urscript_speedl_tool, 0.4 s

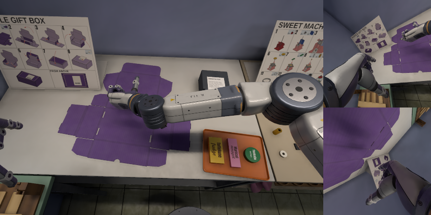R -127 481 365, -18 21 96, -86 44 -25, 72, tips 15 -12 123, 15 105 124, 6 44 74, -10 40 66, -21 39 60. L -287 333 86, 0 100 0, 31 0 -95, 72, tips 15 12 123, 15 -106 124, 6 -44 74, -10 -40 67, -21 -39 59. Camera 631, 2 87 50, 100 -3 0

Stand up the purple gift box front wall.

speedl(in_tool([0.083, -0.015, 0.005, 0.10, 1.33, 0.63]), a=5) # right
rq_move(64) # right
set_thumb([0.000, 0.000, 0.000]) # right
set_index([0.000, 0.000, 0.000]) # right
set_middle([0.000, 0.000, 0.000]) # right
set_ring([0.000, 0.000, 0.000]) # right
set_little([0.000, 0.000, 0.000]) # right
speedl(in_tool([0.000, 0.000, 0.000, 0.00, 0.00, 0.00]), a=5) # left
rq_move(64) # left
set_thumb([0.000, 0.000, 0.000]) # left
set_index([0.000, 0.000, 0.000]) # left
set_middle([0.000, 0.000, 0.000]) # left
set_ring([0.000, 0.000, 0.000]) # left
set_little([0.000, 0.000, 0.000]) # left
